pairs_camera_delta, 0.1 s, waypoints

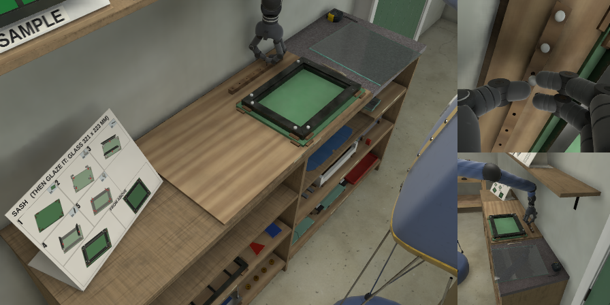R 156 -379 1817, 0 68 73, 92 28 -26, 3, tips 0 -15 159, 15 12 161, -15 10 160. Base. Camera 1124, 0 -69 -73

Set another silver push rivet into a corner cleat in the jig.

position x=+31 y=-9 z=-13 rotation rx=+0.0 ry=+0.1 rz=-0.1 grip=-2 thumb thumb_x=+0 thumb_y=+1 thumb_z=-1 index index_x=+0 index_y=-2 index_z=-1 middle middle_x=+0 middle_y=+0 middle_z=+0 | base forward=+0 left=+1 turn_left=+0.0
